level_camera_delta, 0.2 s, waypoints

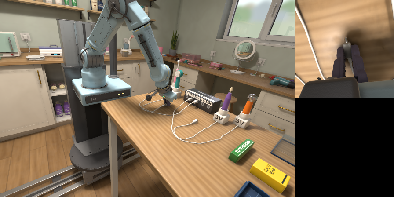R 135 351 712, 32 92 22, 56 0 -83, 11. Base. Camera 366, 3 42 90, 100 -8 0

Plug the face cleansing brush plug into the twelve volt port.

R502484492500500500489 B500500500
